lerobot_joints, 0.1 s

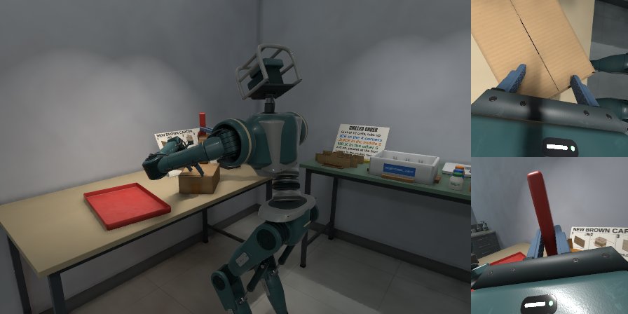R joints 42 47 -44 107 134 7 -80, 593 -139 322, 77 57 29, 57 -82 10, 22. L joints 66 35 -69 96 -87 69 -40, 470 32 120, -3 -59 -80, -100 6 0, 89. Torso joints 357. Base. Camera -641 993 552, 63 -74 -24, -76 -65 0
{"right_j1.pos": 41.8, "right_j2.pos": 46.7, "right_j3.pos": -43.6, "right_j4.pos": 106.8, "right_j5.pos": 134.2, "right_j6.pos": 6.7, "right_j7.pos": -80.2, "right_grip.pos": 20, "left_j1.pos": 65.7, "left_j2.pos": 34.8, "left_j3.pos": -68.8, "left_j4.pos": 95.7, "left_j5.pos": -86.5, "left_j6.pos": 69.5, "left_j7.pos": -40.0, "left_grip.pos": 81, "t1.pos": 356.8, "forward.pos": 0.0, "left.pos": 0.0, "turn_left.pos": 0.0}

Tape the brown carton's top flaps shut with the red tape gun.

{"right_j1.pos": 42.6, "right_j2.pos": 46.9, "right_j3.pos": -47.1, "right_j4.pos": 109.2, "right_j5.pos": 134.3, "right_j6.pos": 9.5, "right_j7.pos": -82.6, "right_grip.pos": 0, "left_j1.pos": 65.2, "left_j2.pos": 34.6, "left_j3.pos": -69.6, "left_j4.pos": 95.3, "left_j5.pos": -87.7, "left_j6.pos": 69.1, "left_j7.pos": -40.0, "left_grip.pos": 81, "t1.pos": 356.6, "forward.pos": 0.1, "left.pos": 0.1, "turn_left.pos": 0.0}
